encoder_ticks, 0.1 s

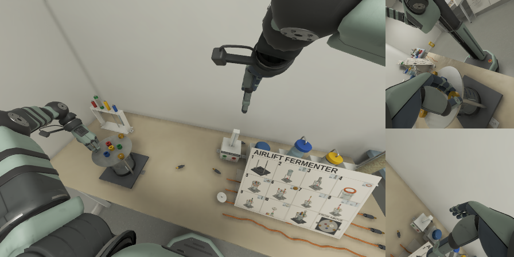R joints 158 8 69 88 75 -31 -12, 457 -23 512, 0 0 -100, 100 0 0, 81, tips 13 -10 103, 18 89 104, 3 90 105, -11 90 102. L joints 134 57 -25 58 -32 -89 -126, 354 555 194, 0 1 -100, 21 98 1, 14, tips 19 -27 103, 18 -54 105, 5 -53 104, -9 -36 47. Torso joints 744. Base. Camera 131 25 717, 66 19 -73, 28 -96 0
3844,2141,2830,3049,2897,1695,1915,81,13,-10,103,18,89,104,3,90,105,-11,90,102,3568,2692,1764,2713,1686,1041,611,14,19,-27,103,18,-54,105,5,-53,104,-9,-36,47,744,0,0,2048

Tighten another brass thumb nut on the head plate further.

3844,2141,2829,3049,2897,1695,1915,81,13,-10,103,18,89,104,3,90,105,-11,90,102,3559,2689,1769,2707,1682,1033,603,0,15,-69,73,17,-29,93,3,-31,91,-9,-36,47,744,0,0,2048
